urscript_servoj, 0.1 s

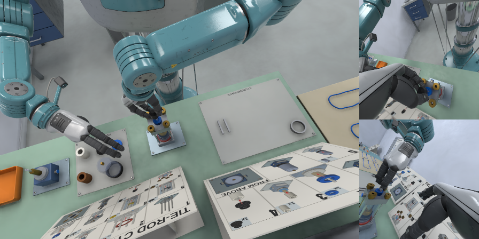R joints 42 17 -46 68 91 -46 -50, 523 -1 203, 4 47 -88, 44 78 44, 96, tips 15 -12 123, 21 106 124, 4 106 125. L joints 66 27 -79 89 78 -75 -41, 427 101 202, 5 34 -94, 14 93 35, 15, tips 17 -31 124, 24 -60 124, 6 -62 125. Torso joints 510. Base. Camera 658 256 669, -42 -15 -90, -14 99 -10
servoj([0.7401, 0.3037, -0.8063, 1.1848, 1.5848, -0.7969, -0.8690]) # right
rq_move(0) # right
set_thumb([0.015, -0.012, 0.123]) # right
set_index([0.021, 0.106, 0.124]) # right
set_middle([0.004, 0.106, 0.125]) # right
servoj([1.1467, 0.4798, -1.3803, 1.5483, 1.3683, -1.3141, -0.7120]) # left
rq_move(215) # left
set_thumb([0.017, -0.031, 0.124]) # left
set_index([0.024, -0.060, 0.124]) # left
set_middle([0.006, -0.062, 0.125]) # left
set_torso([0.510])
set_base([0.000, 0.000, 0.0000])

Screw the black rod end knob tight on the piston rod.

servoj([0.7405, 0.3032, -0.8049, 1.1817, 1.5875, -0.7983, -0.8726]) # right
servoj([1.1750, 0.4234, -1.4032, 1.4660, 1.4739, -1.4141, -1.2091]) # left
rq_move(255) # left
set_thumb([0.017, -0.055, 0.115]) # left
set_index([0.022, -0.052, 0.122]) # left
set_middle([0.006, -0.050, 0.120]) # left
set_base([0.000, 0.000, -0.0002])
